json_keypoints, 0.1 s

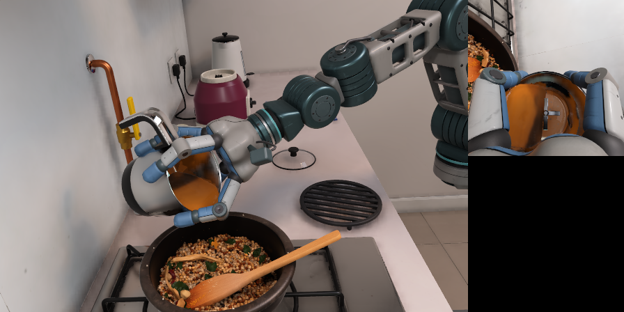R 813 272 220, 87 36 -34, 49 -71 50, 116, tips 0 -55 155, 55 0 156, 0 80 158, -81 0 158. Camera 664 766 520, 8 -89 -45, -100 -4 -8
{"arm": {"points": [708.3, 228.5, 260.6, 779.1, 320.0, 185.5, 846.0, 223.0, 254.1], "thumb": [0.0, -55.3, 155.1], "index": [55.2, 0.0, 155.8], "middle": [0.0, 80.0, 158.1], "ring": [-81.3, 0.0, 157.7]}}

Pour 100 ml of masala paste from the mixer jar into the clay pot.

{"arm": {"points": [707.4, 228.4, 262.3, 782.0, 314.4, 190.5, 841.6, 228.1, 252.4], "thumb": [0.0, -21.1, 146.5], "index": [5.1, 0.0, 138.2], "middle": [0.0, 18.3, 149.5], "ring": [-19.4, 0.0, 150.4]}}
